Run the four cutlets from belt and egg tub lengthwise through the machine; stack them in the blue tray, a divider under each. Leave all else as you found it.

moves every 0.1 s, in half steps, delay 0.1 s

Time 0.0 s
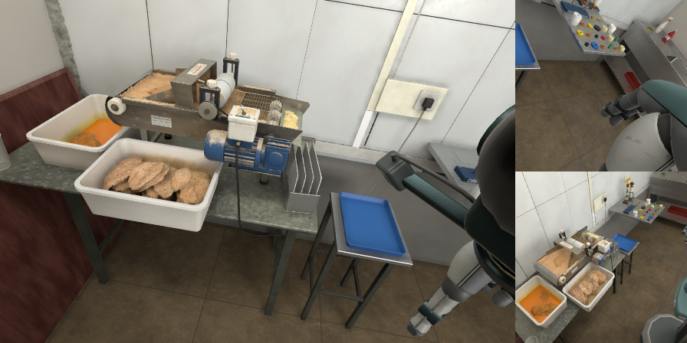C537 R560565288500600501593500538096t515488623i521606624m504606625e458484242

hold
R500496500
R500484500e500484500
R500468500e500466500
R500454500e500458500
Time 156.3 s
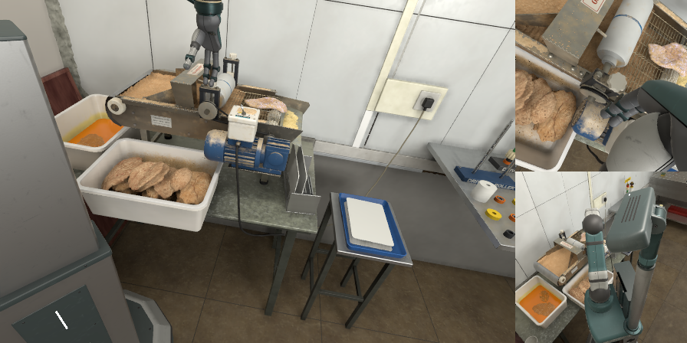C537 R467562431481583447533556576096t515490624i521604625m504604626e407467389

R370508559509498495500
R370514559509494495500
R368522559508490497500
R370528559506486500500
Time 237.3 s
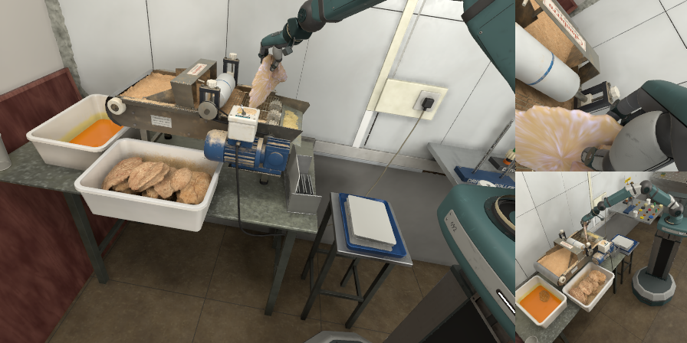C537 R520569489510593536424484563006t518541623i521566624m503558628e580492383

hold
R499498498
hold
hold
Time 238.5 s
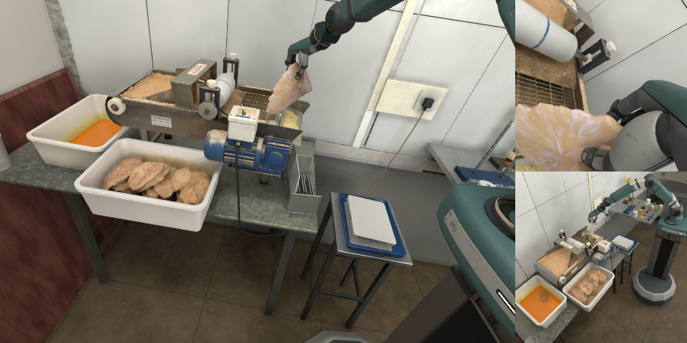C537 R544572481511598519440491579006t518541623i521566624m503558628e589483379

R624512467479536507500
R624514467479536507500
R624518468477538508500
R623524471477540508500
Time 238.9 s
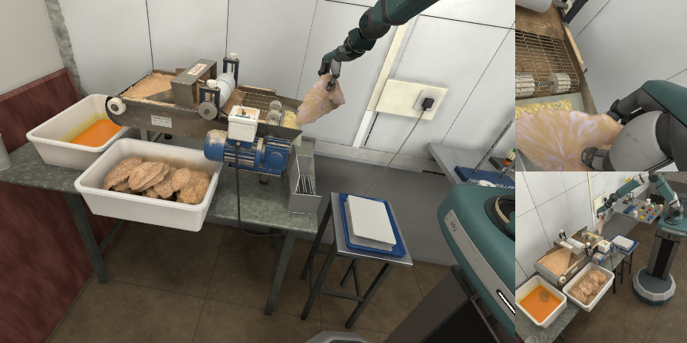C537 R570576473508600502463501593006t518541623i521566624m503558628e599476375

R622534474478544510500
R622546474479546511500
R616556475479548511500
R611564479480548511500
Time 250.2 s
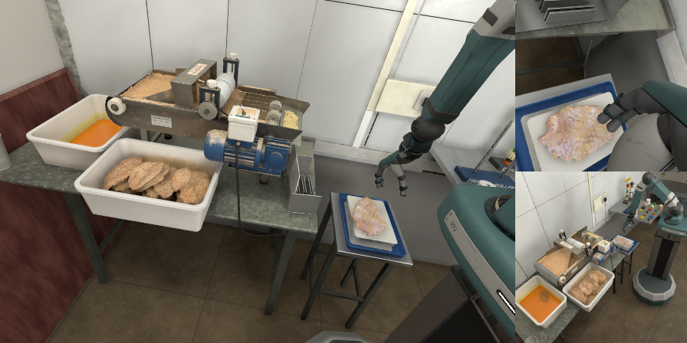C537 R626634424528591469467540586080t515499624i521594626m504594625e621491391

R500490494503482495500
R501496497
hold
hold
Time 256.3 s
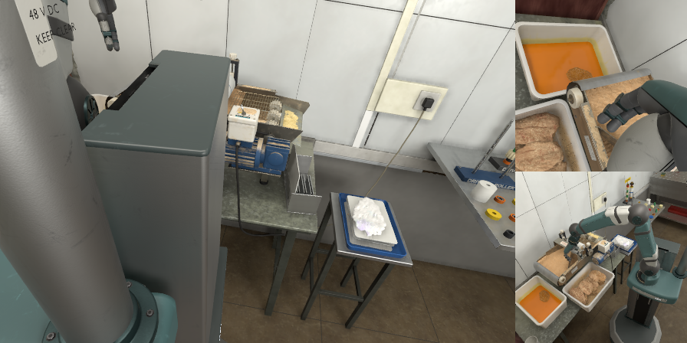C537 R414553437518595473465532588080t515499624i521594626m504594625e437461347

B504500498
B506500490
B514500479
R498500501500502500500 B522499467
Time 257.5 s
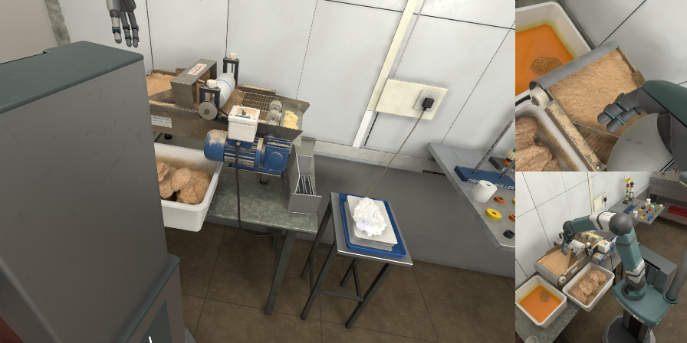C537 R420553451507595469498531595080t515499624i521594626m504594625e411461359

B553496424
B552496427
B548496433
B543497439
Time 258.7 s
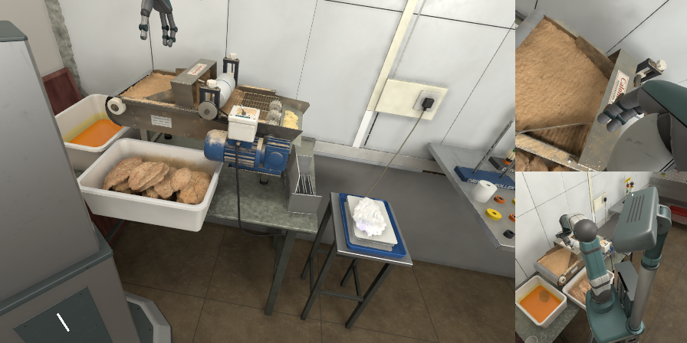C537 R435553464492595469539532587080t515499624i521594626m504594625e387461385

R498500501
hold
hold
hold
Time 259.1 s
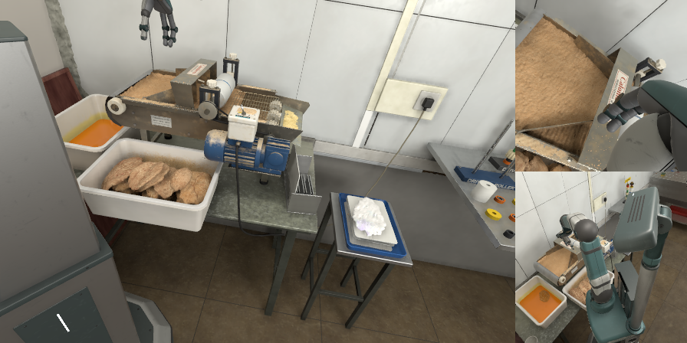C537 R435553464492595469539532586080t515499624i521594626m504594625e387461384

hold
hold
R488506502500498500500t500491499i500509499m500509500 B500500500
R474512505498496501500
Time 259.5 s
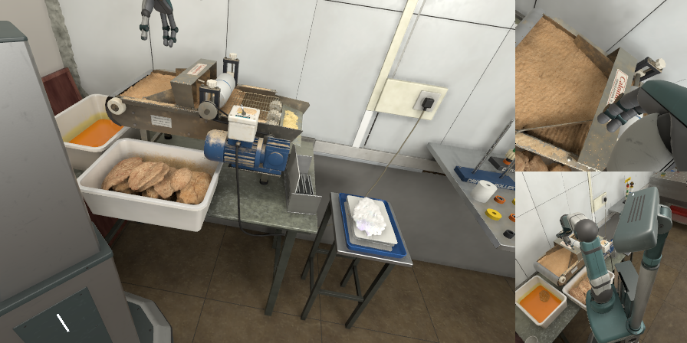C537 R435553464492595469539531586081t515499624i521595626m504594625e387461384

R450522508499492503500
R426534512497488503500t500498500i500502500
R400546517497484505500
R381554521496482506500
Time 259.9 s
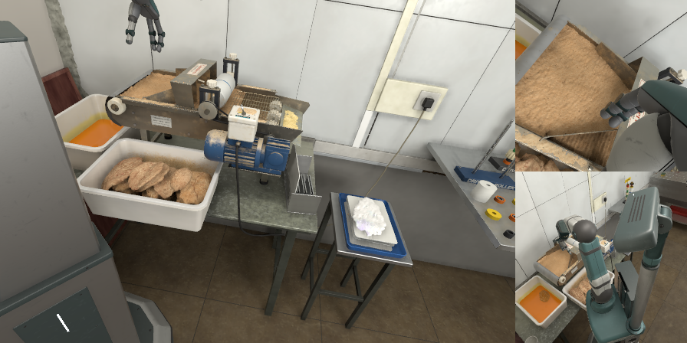C537 R423559465493594467532534589096t515490623i521604625m504603625e385460385

R369558525496478506500
R365562525495476504500
R367562524493478504500
R372558522493478504500
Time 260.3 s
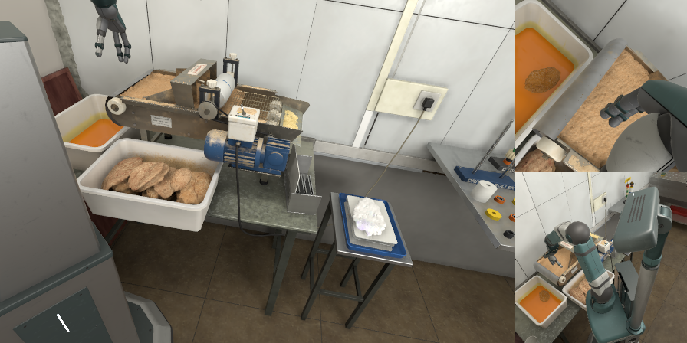C537 R396572470496592462516538591096t515491624i521604625m504603625e381462391

R386550519495482504500
R406540517497486503500
R434526512498490501500
R460516505498494501500
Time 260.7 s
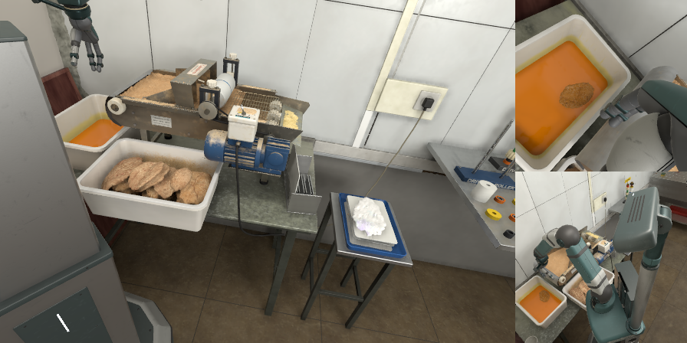C537 R375582474499591458503542591096t515491624i521604625m504603625e376465400

R480508503
hold
hold
hold
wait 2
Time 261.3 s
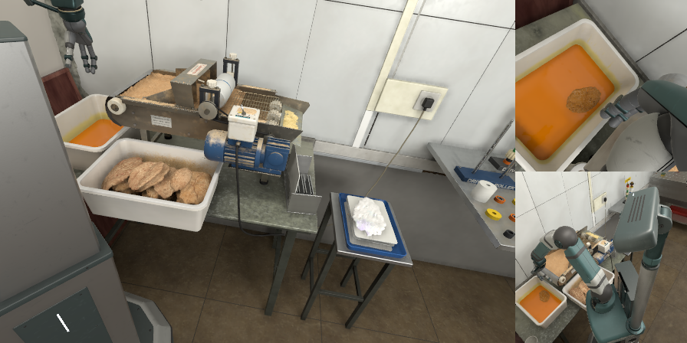C537 R371583474499591457501543590096t515491624i521604625m504603625e374466403

R498498501
hold
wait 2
R497508505504496499500
R492520515508494499500
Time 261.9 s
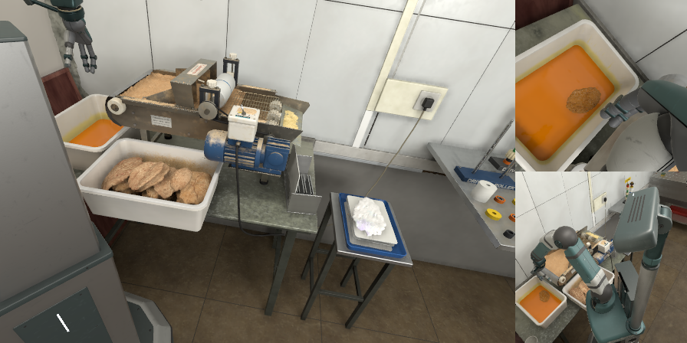C537 R371583474499591458501542591096t515491624i521604625m504603625e374466403

R486536528512490498500
R480554541518486498500
R476576554525482498500
R473592564528482497500
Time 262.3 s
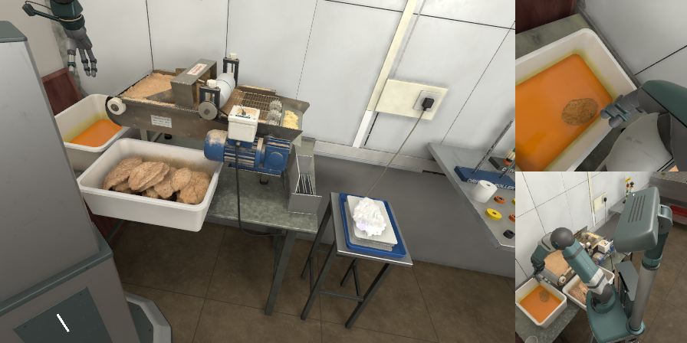C537 R368591480503594466495534594096t515491624i521604625m504603625e373469408

R476606565526482495500
R485616562520484495500
R496624556511490496500
R508626550503494497500
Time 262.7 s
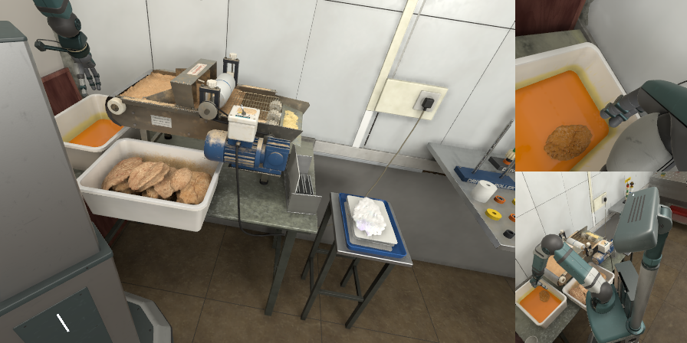C537 R364613494510598483483519597096t515491624i521604625m504603625e370484426

R518628540495498497500
R526626533489502498500
R528610526487502498500
R526592521489502499500
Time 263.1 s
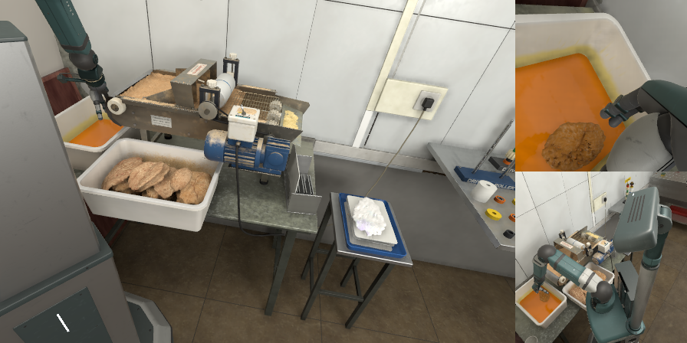C537 R367640504512597479482523596096t515491624i521604625m504603625e371507441

R517564513493502498500
R511538507496502499500
R506516504
R503504501500500500500
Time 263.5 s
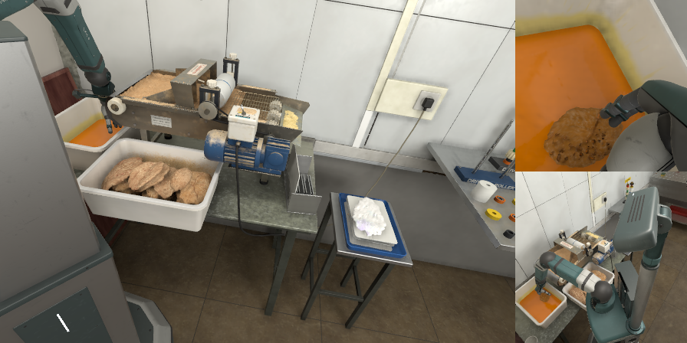C537 R371655507513595472483530594096t515491624i521604625m504603625e373522446

hold
hold
R501508502503504501500
R502516506505508503500
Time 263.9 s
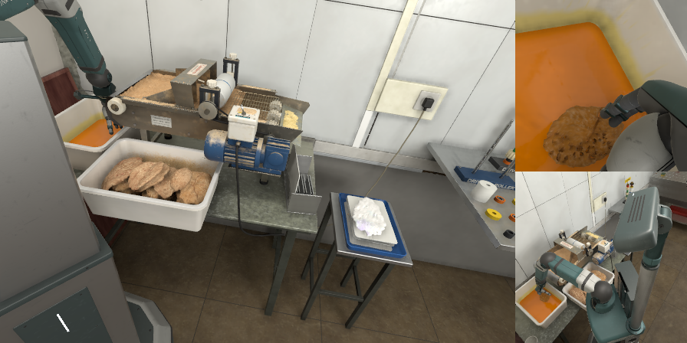C537 R372656507513595472483529594096t515491624i521604625m504603625e374523446

R505530509510514505500
R506540513515516506500
R503542509515512506500
R502534506511508502500
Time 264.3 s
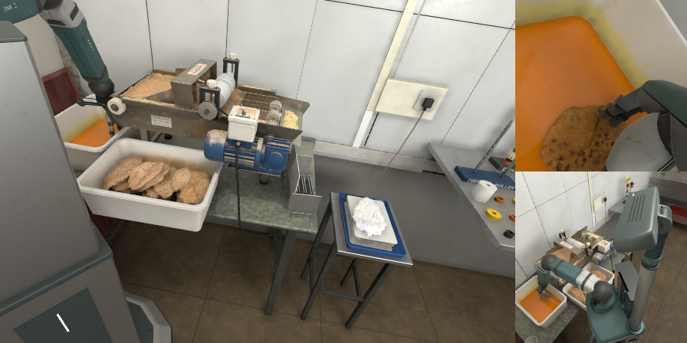C537 R372663509507598479492521597096t515491624i521604625m504603625e374528448

R501528502509504501500
R499522498508500499500
R497516497510500499500
R496514493511500501500m500501500
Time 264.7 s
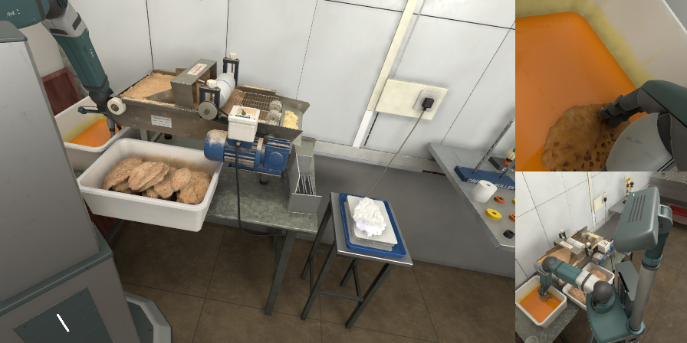C537 R373668510505599487494514599096t515491624i521603625m504603625e375533448

R491516492517498501500
R489520491523496499500
R489518493521498499500m500501501
R492514494513498500500i501499500
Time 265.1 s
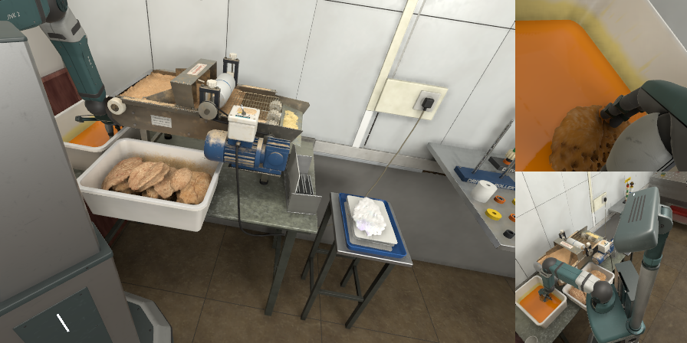C537 R371670510506600502493498600096t515491624i521604625m504603625e374535448

R492510496m501501501
hold
R495506497498500501500
hold
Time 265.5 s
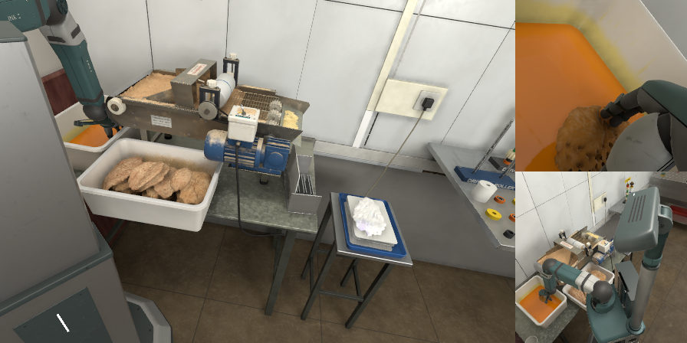C537 R371671510505600507493493600096t515491624i521603625m503604625e374537448

hold
R496506501t500508500i501493501m501494500
R496508506t500514501i500485501m501488500
R496508506497498499500t500513500m501488500
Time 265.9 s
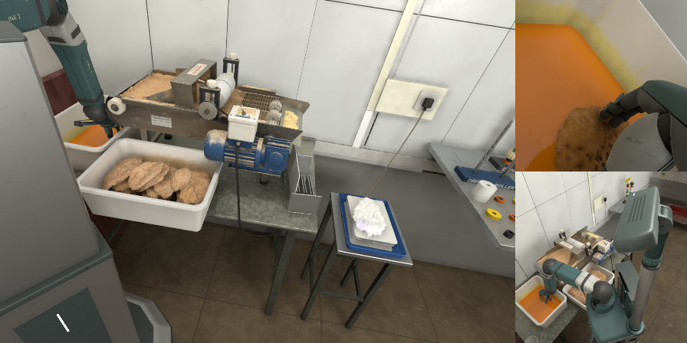C537 R371671510505600508493492599091t515495624i521600625m504601625e374537448

R495508504t500512500i500487500m500487500
R495508504t500512500i500488500m500487500
R497508503498500501500t500511500i500487500m500488500
R496508501t501506500i500494500m501490500
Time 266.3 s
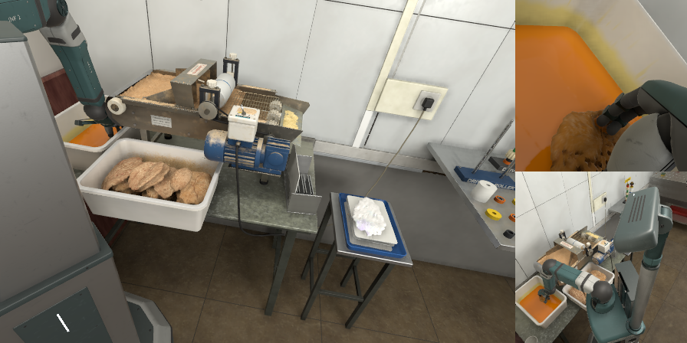C537 R370671512505599509493492599067t515507624i521588625m503588625e373538449

R498508501t501505500i501500500m501495500
R498508501t501501500i501499500m501500500
R497508503t501507500i500494500m500498500
R497508505500498500500t501513499i500490500m500496500
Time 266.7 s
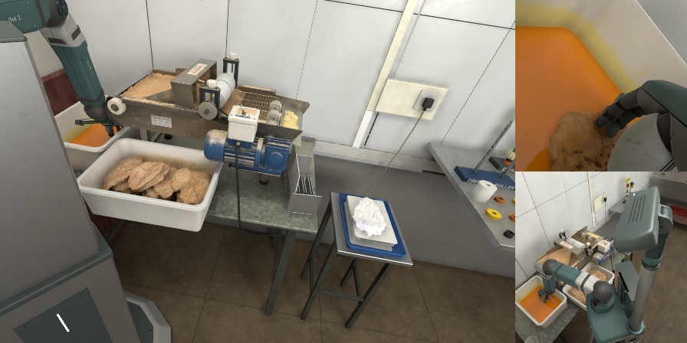C537 R370671513505599509493491599064t515507624i521587625m504586625e373538449

R497508505t501518499i500488500m500494500
R497508503t501518499i500489500m501494500
R497508503498500501500t501516498i500489499m501494500
R499508503500500500500t500513498i500489499m500493500
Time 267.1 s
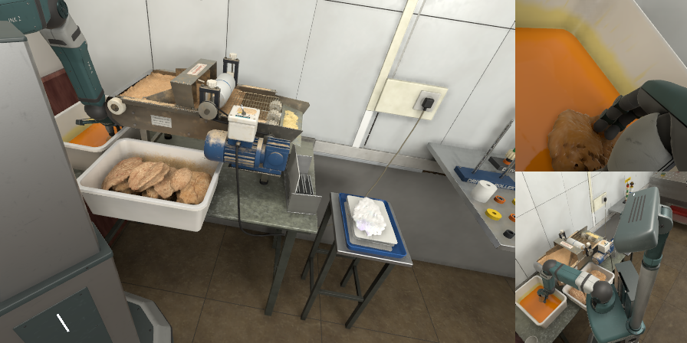C537 R370671514505599510492490599048t516518624i521579625m504581624e373539449

R499508503t500509499i500491499
R498508501t499504500i500494500
R497508499t499501500
Rt499500500i500497500
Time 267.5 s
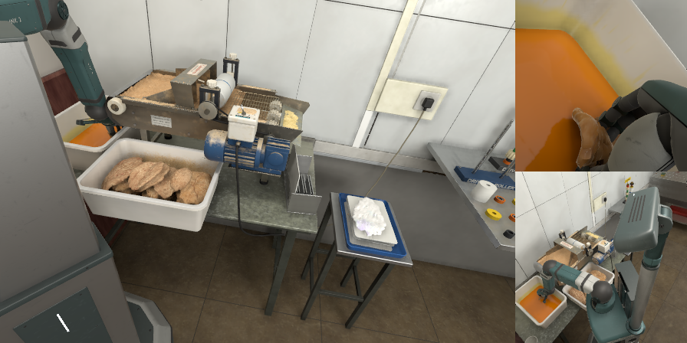C537 R370671515505599512493489599039t516522624i521575625m504577624e373540449

Rm501497501
hold
R498508501t500507499i500494499m501496500
R497508505500500500500t501513498i500490498m500494499
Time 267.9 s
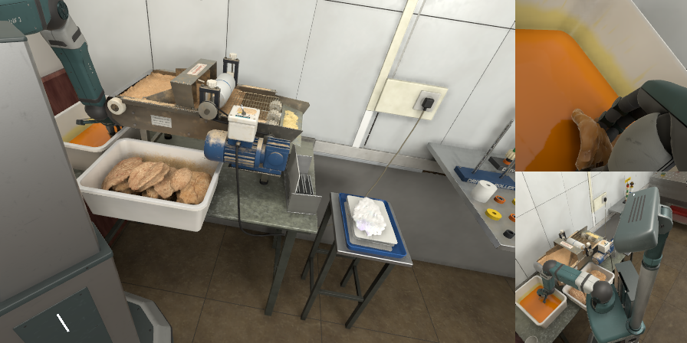C537 R370671516505599512493489599041t516520624i521575625m504577625e373540449

R497508505t501515497i500489498m500494499
R497508503t500513497m500494499
R497506503500498500500t500510498i500492499m500494500
R497506503i500493499
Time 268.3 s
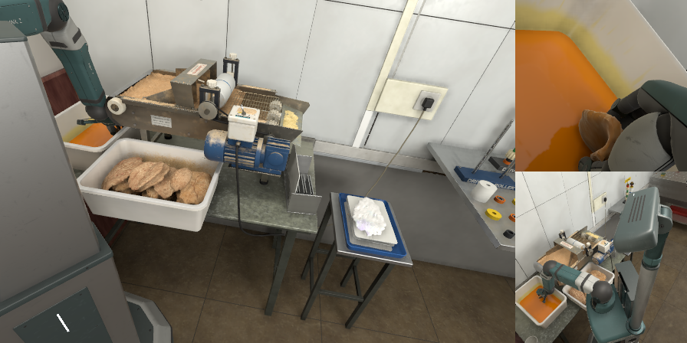C537 R370671517505599513493487599024t517531622i521568624m504571624e373541449

R499506503502500499500t500506499i500493499m500495500
R499506503t500506499i500493499m500495500
R497506503502500499500t500506499
R497506503502500499500t499506499i500494499m501496500
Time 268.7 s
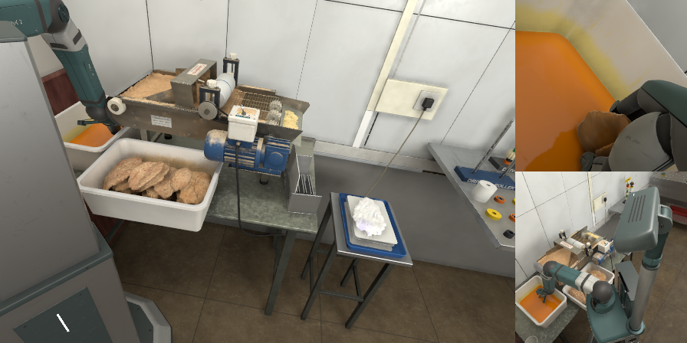C537 R370671519505599516492485599014t517536622i520563624m504567624e373542449

R497506503502500499500t499506499i500494499m501496500
R499506503504500501500m500496500
R498506501t500507498i500494498m500496499
Rm500496500
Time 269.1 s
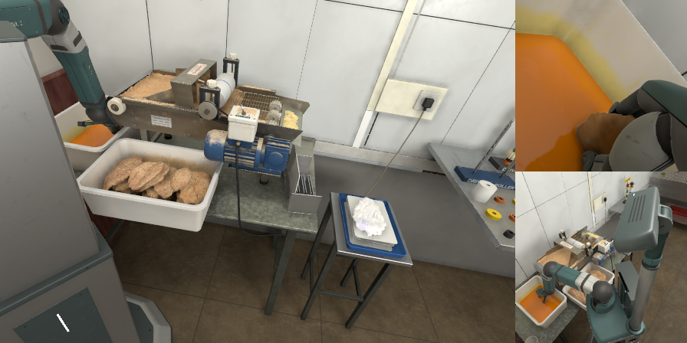C537 R370671520505598519492481598010t516537622i521560624m504564624e373543449

Rt500507498i500494499
Rt500507498i500494499
R497504499m500496499
R497494499t500508498
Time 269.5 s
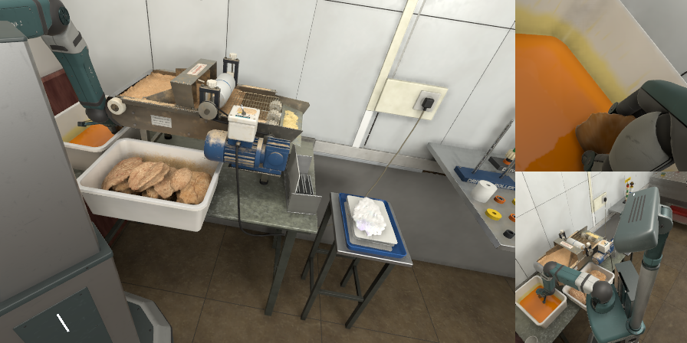C537 R370671520505598520492481598009t516538622i521560624m504563624e373543449

R497482499496498499500i500494498
R496462501i500493498
R494444502496500499500m500497500
R493436498496500499500
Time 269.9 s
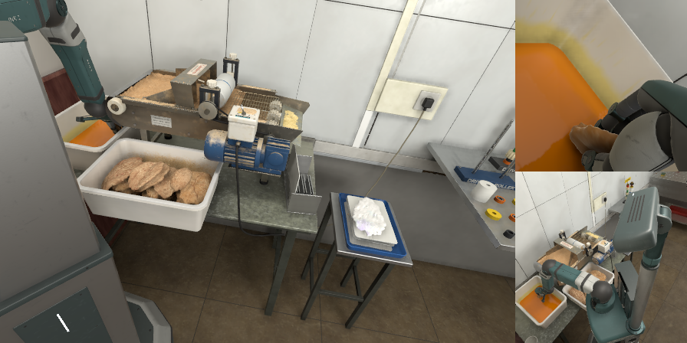C537 R369665520505598518492483598006t516538622i521559624m504560624e373538449

R492434496494498500500t501508497i499493498
R492436494492498501500m500497499
R489436493492498501500
R487438487489498499500t501509498
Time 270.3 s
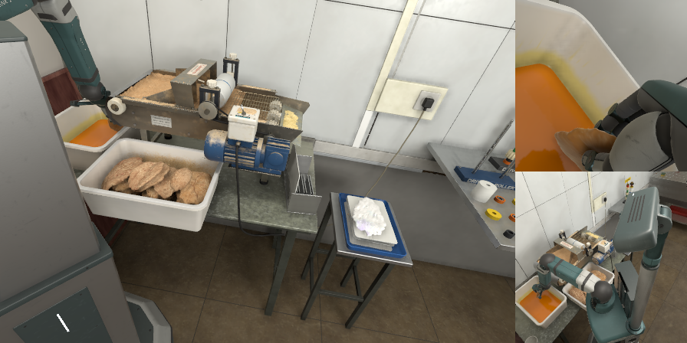C537 R367651518505599513491487599005t516538622i521558624m504559624e372524447

R484438484487496500500
R477428476483496499500i500493498
R473420469478494499500t501510497i500492498m501497499
R469412464474494498500m501496499
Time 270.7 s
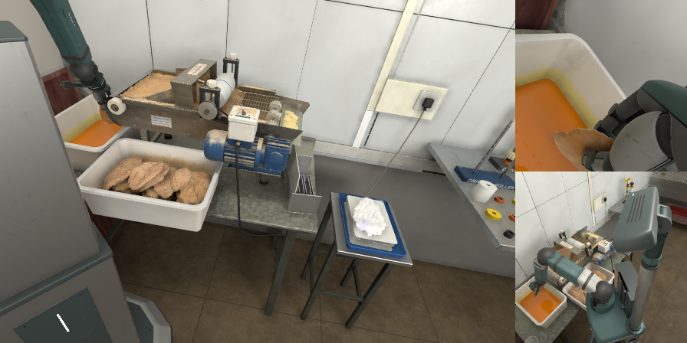C537 R363637514505600503488498599005t516539623i521558625m504559624e370510442

R466410461472492499500
R467420465474494498500t501510496i500491497
R473434471478494499500t501511496m500496498
R481454481485496499500
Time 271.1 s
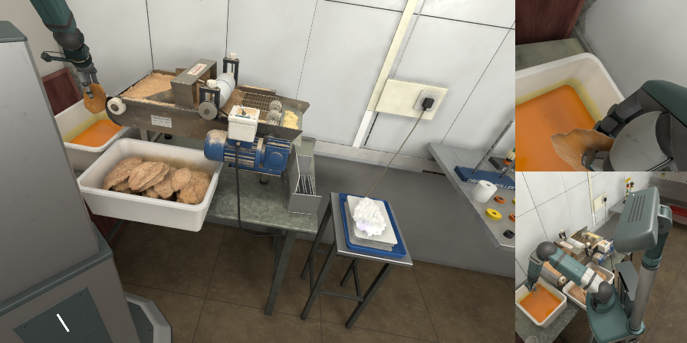C537 R357619505507599485483516597004t516539623i521557625m505558625e367493433

R488472489491498499500i499492497
R494488496496498499500
R497496499
hold
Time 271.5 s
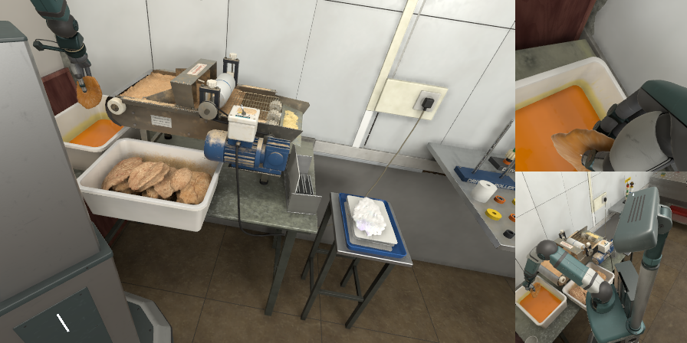C537 R355614503508598480482522596004t516539623i521557625m504558625e366489430

hold
R500498500
R503490501498504501500
R505478503499508503500
R508458506499514504500
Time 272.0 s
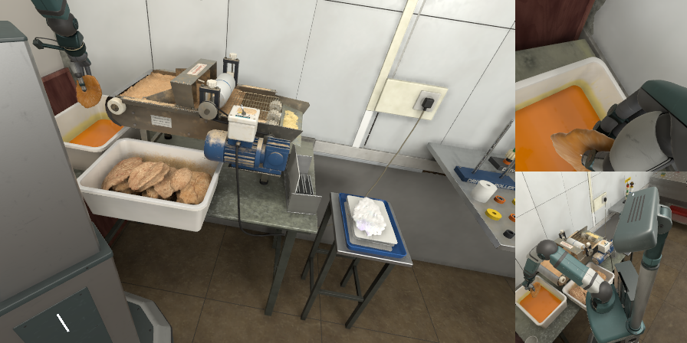C537 R355612503507597479483522596004t516539623i521557625m504558625e366488429

R513438506499522509500
R518416509499530511500
R523398513498534513500
R539394516498538513500
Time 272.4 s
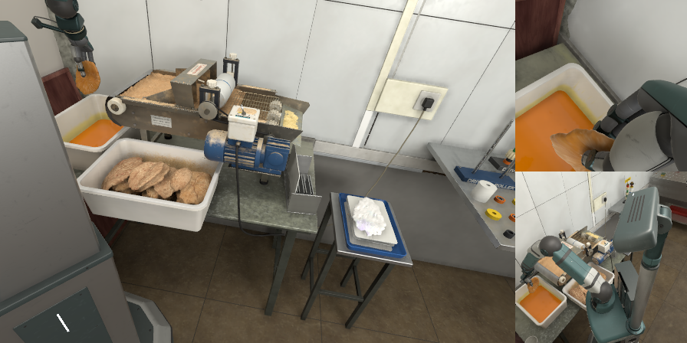C537 R357597505496597478500522598004t516539623i521557625m504558625e368482424

R558402521500542513500
R582428525501542510500
R603454529503538508500
R615476529504534505500
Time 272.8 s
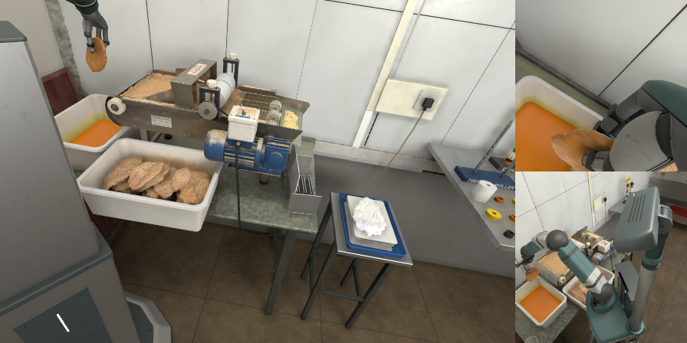C537 R371579510481597482527523594004t516539623i521557625m504558625e374475416

R620490529505530503500
R620500525509526501500
R616510520508522499500
R603524510507514496500
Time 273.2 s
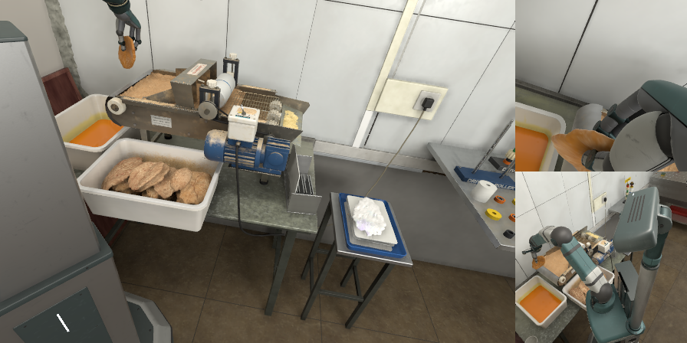C537 R395577516476597491546519586004t516539623i521557625m504558625e383477418

R587536502506508494500
R577544497506504492500
R571550491506500492500
R556548485504500492500
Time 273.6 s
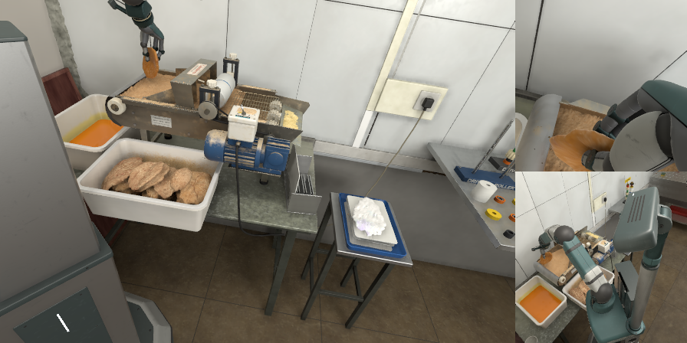C537 R414585517479598497552514584004t516539623i521557625m504558625e390482421

R537544479503500495500
R516538473
R500534468
R494530470
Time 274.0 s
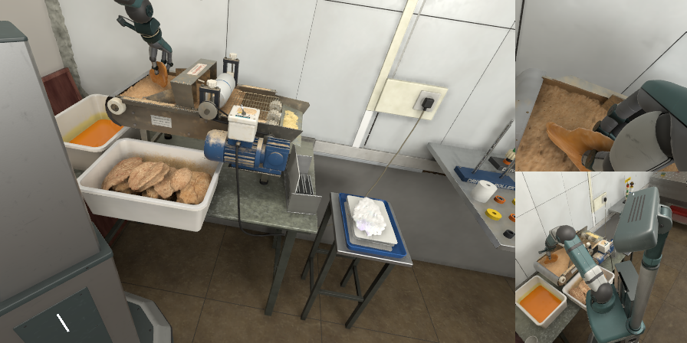C537 R420594512482598498552511585004t516539623i521557625m504558625e394484423

R495528474500500500500
R495524480
R497520484
R499512490
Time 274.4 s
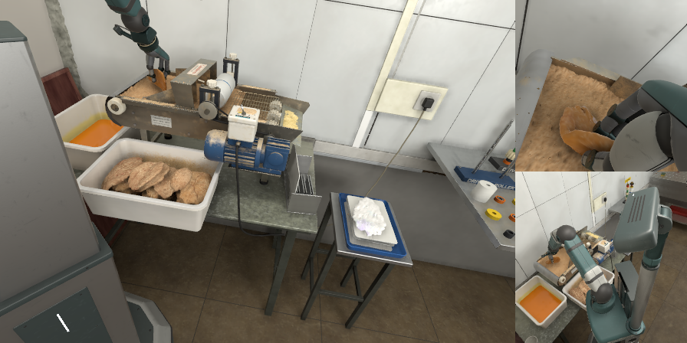C537 R418599507483598499552510585004t516538623i521556625m505558624e394484422

hold
hold
hold
R501502497499496496500
R503500495497488492500
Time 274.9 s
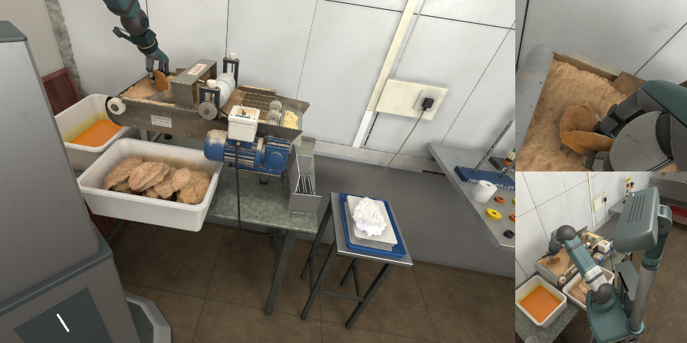C537 R418600507483598499552510585004t516538623i521556625m505557624e395484422

R506500492496480489500
R507500489492472484500
R506500487492468482500
R508500485493466479500
